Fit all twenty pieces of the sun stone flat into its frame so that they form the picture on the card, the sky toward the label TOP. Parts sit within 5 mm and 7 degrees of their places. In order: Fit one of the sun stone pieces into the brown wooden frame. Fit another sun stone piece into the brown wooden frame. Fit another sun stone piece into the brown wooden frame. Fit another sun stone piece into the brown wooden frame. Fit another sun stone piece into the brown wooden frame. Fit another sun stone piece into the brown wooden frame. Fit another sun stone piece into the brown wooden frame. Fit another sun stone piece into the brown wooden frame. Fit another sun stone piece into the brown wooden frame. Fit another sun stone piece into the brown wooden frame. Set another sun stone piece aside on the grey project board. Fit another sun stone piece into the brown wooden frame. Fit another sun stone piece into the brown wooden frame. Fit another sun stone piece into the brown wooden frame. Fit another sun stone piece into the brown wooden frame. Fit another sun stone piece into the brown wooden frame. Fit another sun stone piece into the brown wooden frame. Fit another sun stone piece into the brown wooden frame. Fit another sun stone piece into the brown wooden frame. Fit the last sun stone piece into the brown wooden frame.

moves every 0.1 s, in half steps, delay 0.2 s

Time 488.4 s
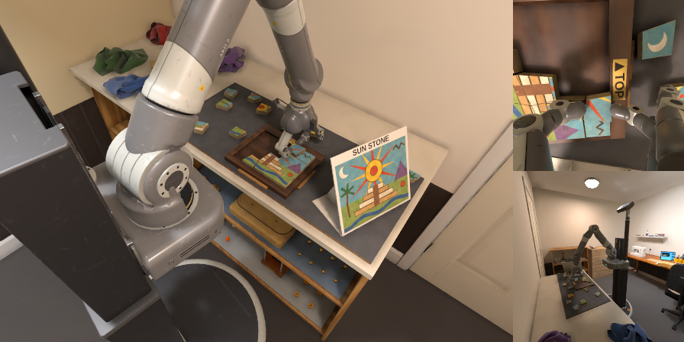C548 R535680433504600503572495570034t500470658i530605672m500527660r470600674e494530390

R502500498t500498500m500502500r500501500
Rt500497500m500503500
Rt500497500m500503500
Ri500502499r500501499
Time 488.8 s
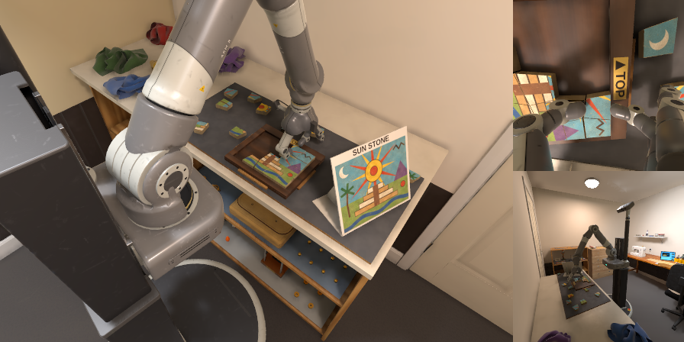C548 R536681433504600504572495570036t500469658i530605672m500528661r470601674e495530390

Rt500498500
hold
R500498500
R500492500
R496482502t500502500i500517486m500498499r500523483
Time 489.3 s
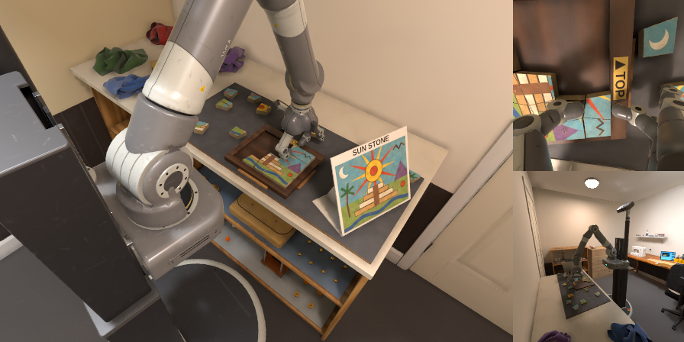C548 R536681433504600504572495569041t500466658i530606672m500531661r470601674e495530390

R478462509500498500500i500514489m500499499r500518488
R453446523500496500500r500516489
R427454536498494500500i500508493r500508493
R409474543498492500500r500505496
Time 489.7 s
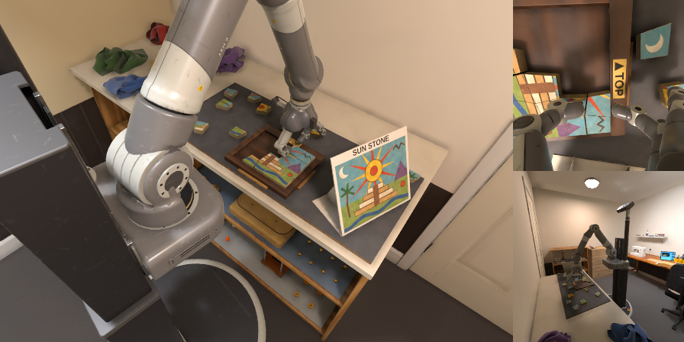C548 R533675435504600504571495570039t500467658i530618662m500530660r470618662e489526387

R403490547500492500500
R401494549500492500500
R399500547500490502500
R401506547500490502500
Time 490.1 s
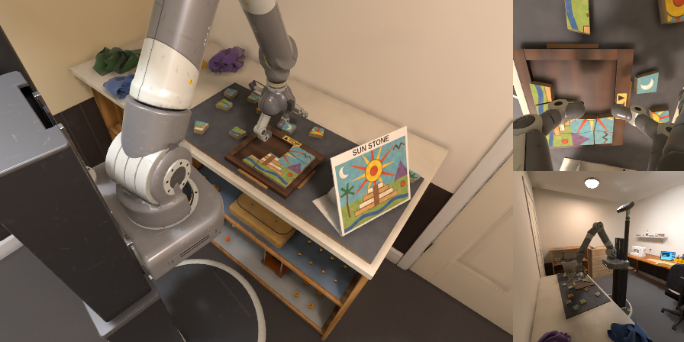C548 R515669443504600504568494573038t500468658i530624657m500530660r470625657e480523388

R409510543500492500500
R421514538500494500500
R447518527
R474520515500498502500
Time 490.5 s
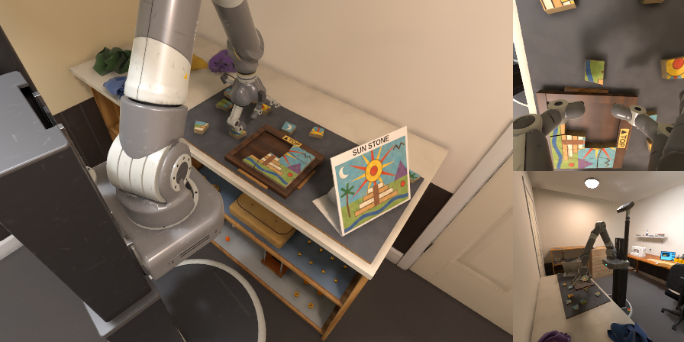C548 R491671455503600504562495578038t500468658i530624657m500530660r470625657e469524395

R490514506
hold
hold
hold
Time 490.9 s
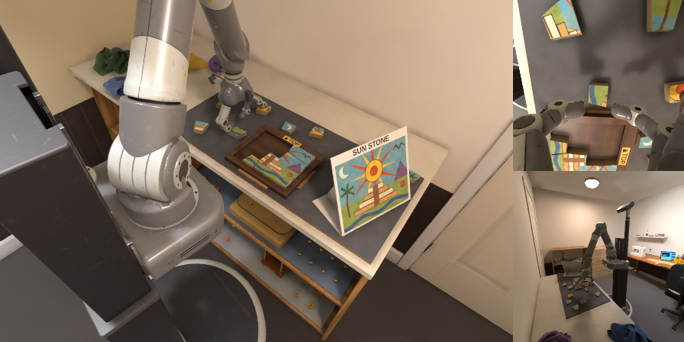C548 R486674458503600504561496579038t500468658i530624657m500530660r470625657e468526398

R502536498
R502568498t500503500m500497500
R500556500t500502499i500499502m500497499r500499501
R500522500t500503500i500501500m500497500r500500499
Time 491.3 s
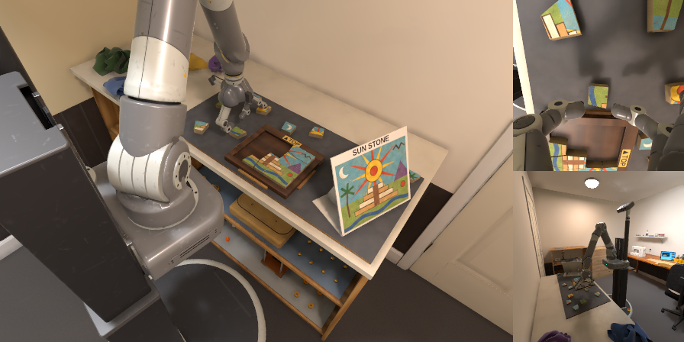C548 R486679458503600503561496579038t500468658i530624657m500530660r470625657e469530403

Rt500504500m500496500
Rm500496501r500501499
Rt500504500m500495500
Rt500499500m500499500
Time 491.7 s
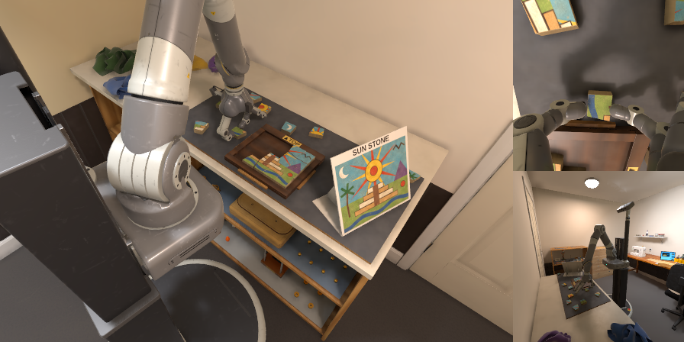C548 R486684458503600504561496579032t500471658i530625656m500527660r470622659e470532405

Rt500501499i500499500m500497498r500502498
Rt500502498i500495504m500494497r500497503
Ri500491507r500492506
Rt500504499i500492506m500494498r500491507
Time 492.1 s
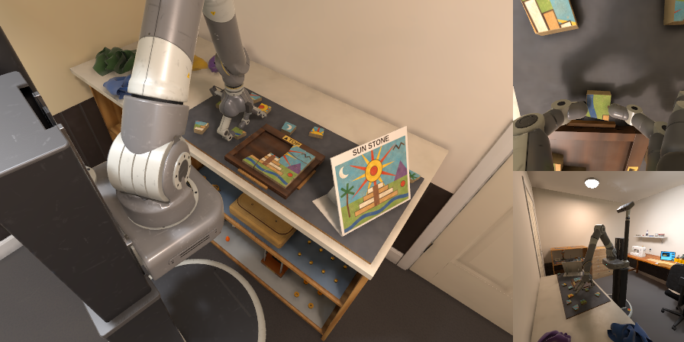C548 R486684458503600504561495579030t500471658i530623658m500525660r470622659e470532404

R500494500i500495504r500492506
R500486500i500498501r500492505
R500474500t500504498r500492505
R500464494r500492505
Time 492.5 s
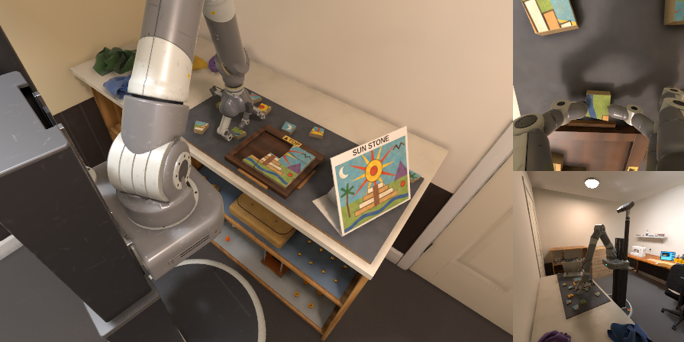C548 R486684458503600504561495579030t500471658i530608670m500525660r470612667e470531404

R507454470i500502498r500492505
R512452440
R516468416
R521488407500502500500
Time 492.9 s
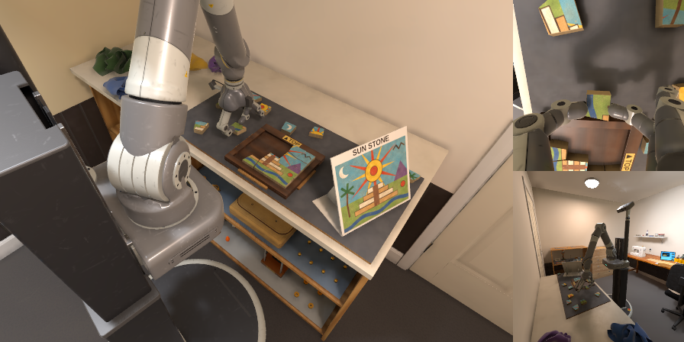C548 R486677455503600504561495579030t500472658i530603673m500525660r470604672e469526398

R521502411
R516510420
R509518448
R505522474
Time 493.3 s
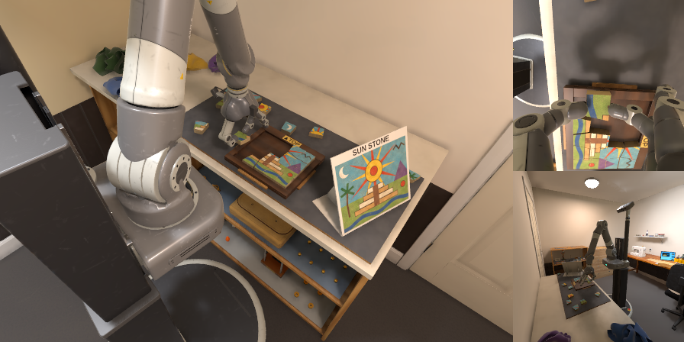C548 R490673436503600505562495579030t500472658i530602674m500525660r470600674e470519385

R502514492
R500504498
hold
hold
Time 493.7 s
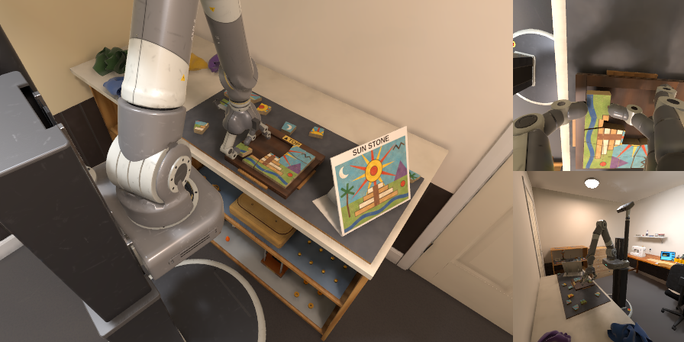C548 R491676428503600504562495579030t500472658i530602674m500525660r470600674e472519385

R502500502500502500500
R504500502500504500500
R502506502
R500512500
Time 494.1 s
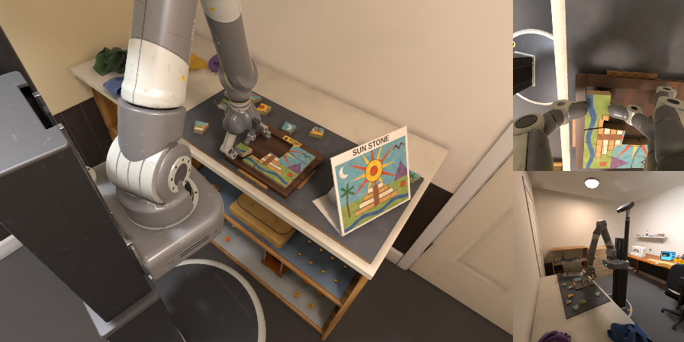C548 R492676428503600504562495578030t500472658i530602674m500525660r470600674e472519385

R502512498
R502512498
R500512498
R500514500t500503499i500505497m500495498
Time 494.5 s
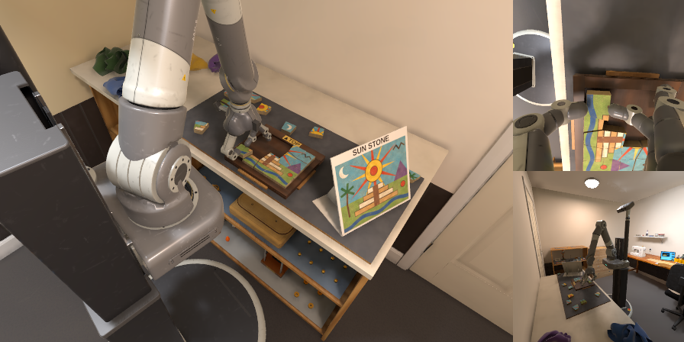C548 R492679428503600504563495578030t500472658i530602674m500525660r470600674e473520387

R498510498t500501499i500502499m500498499
R496502494t500499500i500501500m500501500
R496498494t500498500m500502500
R498498498t500497500m500503500
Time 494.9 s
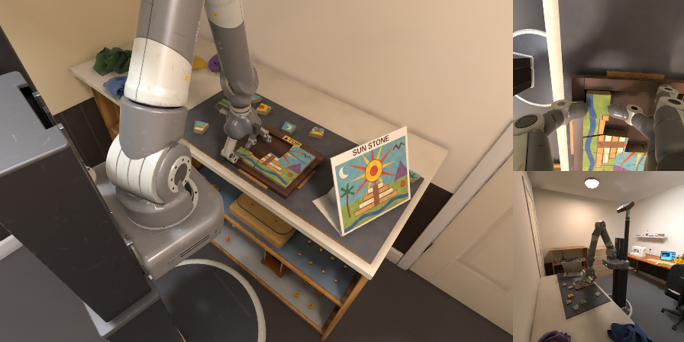C548 R492681428503600504563495578030t500472658i530603674m500525660r470600674e474522389

Rt500498500i500508495m500503500r500509494
Ri500513491r500514491
Rr500519487
Ri500513490r500515489
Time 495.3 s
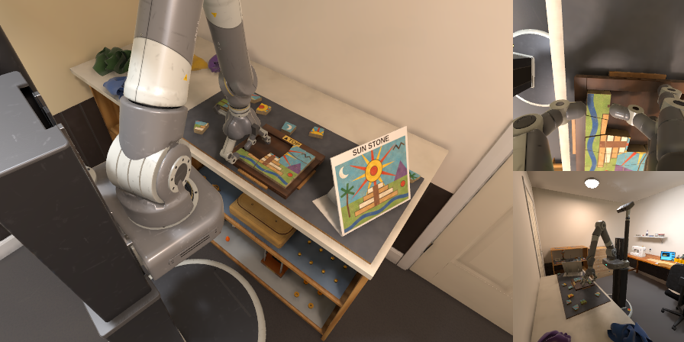C548 R491681428503600504563495578034t500470658i530604673m500527660r470601674e473521389

Ri500512490r500511491
R500492500i500510492
R498482502t500497500m500504500
R482462515500496500500t500494500i500505496m500507500r500502498
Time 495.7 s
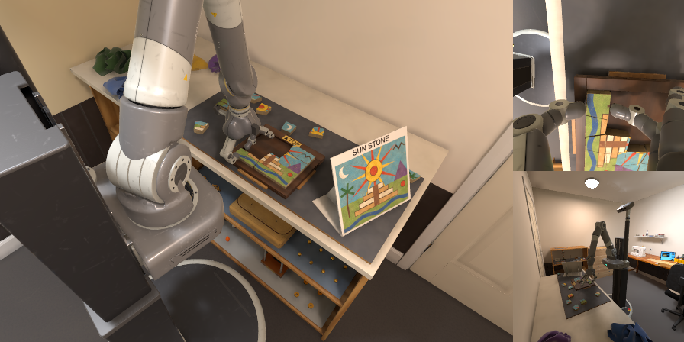C548 R491681428503600504563495578036t500469658i530618663m500528660r470622659e473521388

R463446533500490500500i500504496
R442454552500484500500t500496501
R426472564498480500500i500503497
R420488572498478500500i500503497
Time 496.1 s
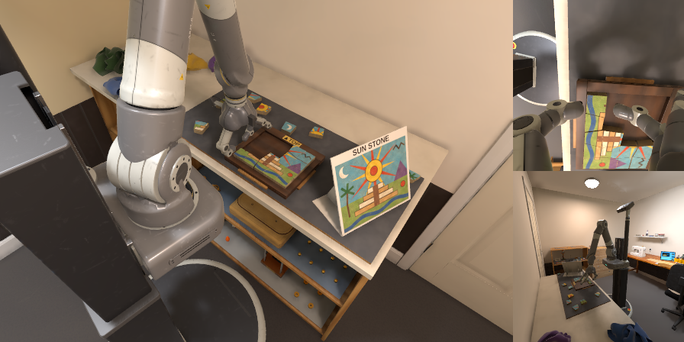C548 R487673431503600505560495580045t500465658i530622659m500534661r470624657e469517383

R418496574500478500500
R420500574502478500500
R420504570502476500500i500503497
R426510564500478500500
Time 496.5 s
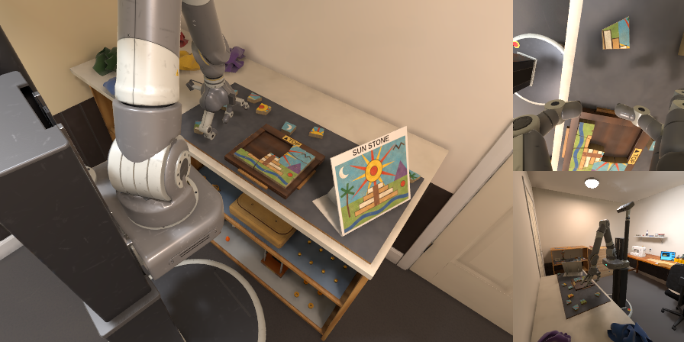C548 R468669449502600504545495589049t500463659i530620661m500535661r470625657e460520390

R438514556500482500500
R457518539502490502500i500503497
R477520521502494502500
R492512508i500503497
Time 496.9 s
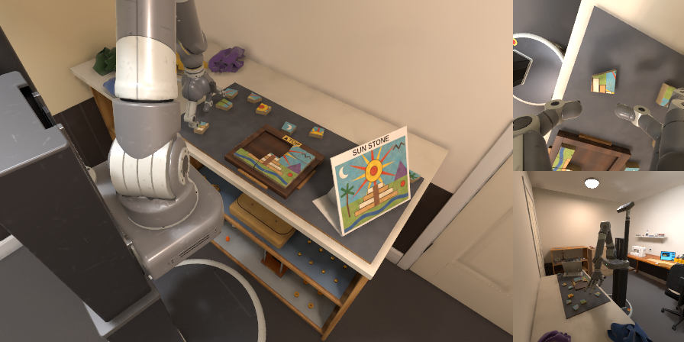C548 R453672463502600504531495595049t500463659i530619662m500535661r470625657e455526399

Ri500503497
Ri500503497
hold
R502506498i500505496
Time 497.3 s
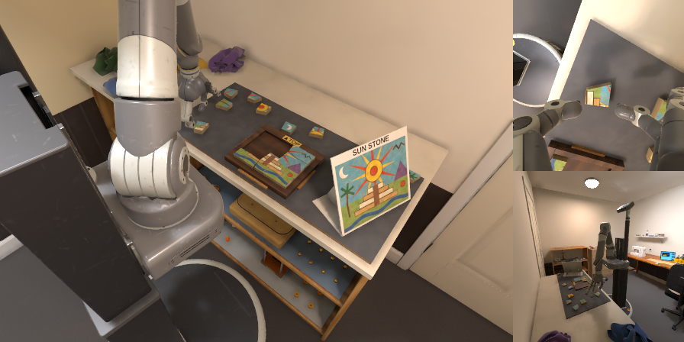C548 R451674465501600504529495596049t500463659i530617664m500535661r470625657e455527401

R502538498
R502566500t500502499i500509492m500497500
R500552502t500502500i500505495m500496499r500498502
R500520500t500503499i500504496r500500501
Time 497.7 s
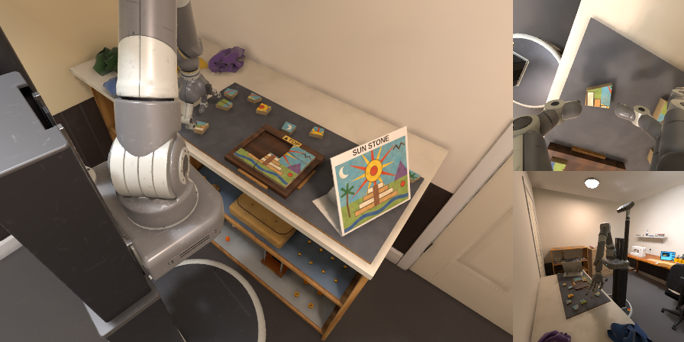C548 R451680464501600505529495596049t500463659i530620662m500535660r470625657e455531406

R500502496t500504500m500495500
Rm500495500
Rt500505499m500495500
Rt500502499m500499499
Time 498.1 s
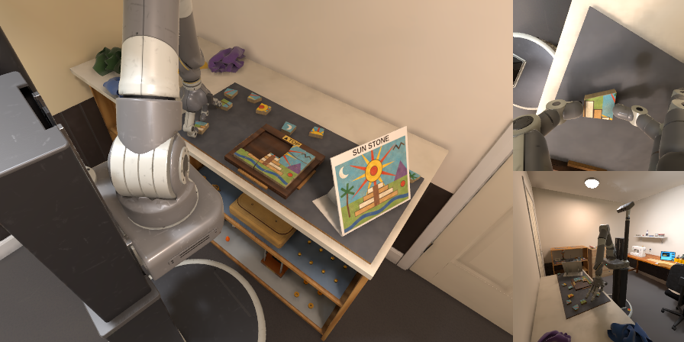C548 R451684464501600505529495596042t500466658i530620661m500531660r470625657e455533407

Rt500504498i500503498m500496498r500499500
Rt500505498i500498502m500493497r500495504
R500496500i500494505r500492506
R500488500i500491507r500493505
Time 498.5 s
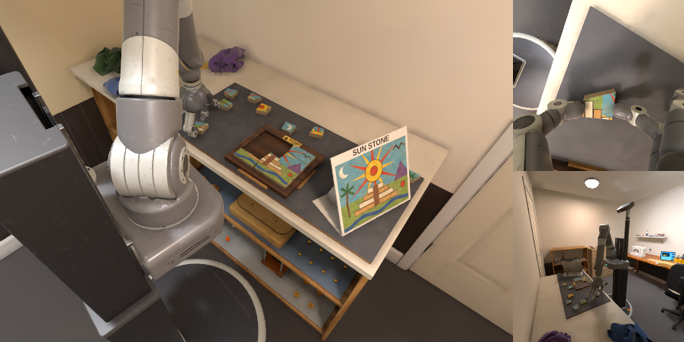C548 R451684464501600505529495596041t500467658i530621661m500531660r470618663e455532407

R500474500i500491506r500495503
R506462496500502500500i500494505r500499501
R535452479500508500500i500494504
R567450460500514500500i500492505r500503498
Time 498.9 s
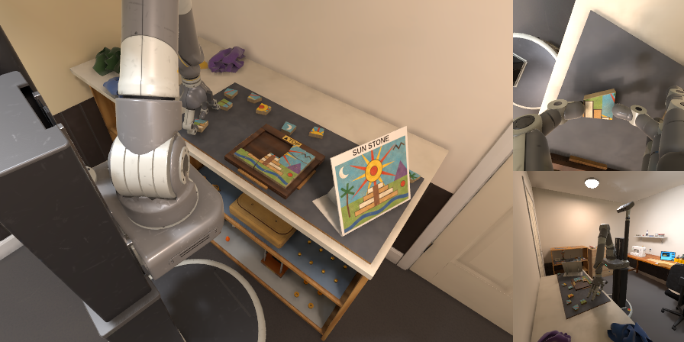C548 R452679464501600505530495595040t500467658i530610669m500531660r470605672e455529404

R590462445500520500500
R600480437498522500500
R602492437498522500500
R604498437500524500500i500498501r500502499
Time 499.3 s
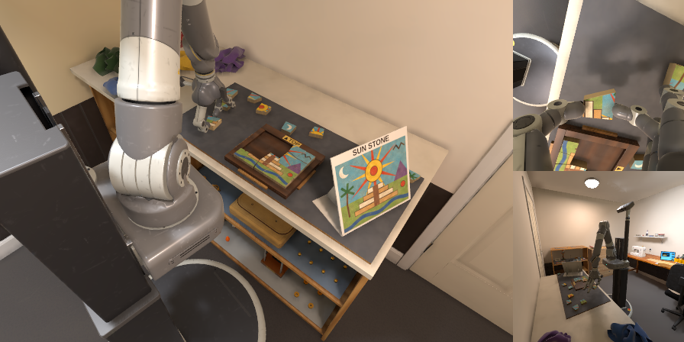C548 R467671454502600505541495591040t500467658i530603673m500531660r470606671e460523395

R604502435500524500500
R602506437498522500500
R594512443498520500500i500498501
R581516452500518498500
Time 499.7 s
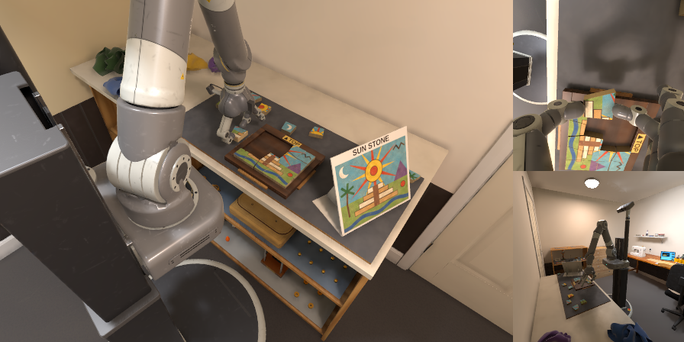C548 R490671440502600505556495582040t500467658i530601674m500531660r470607671e469519386

R555520466500512498500
R529520481498506500500
R512512492
hold
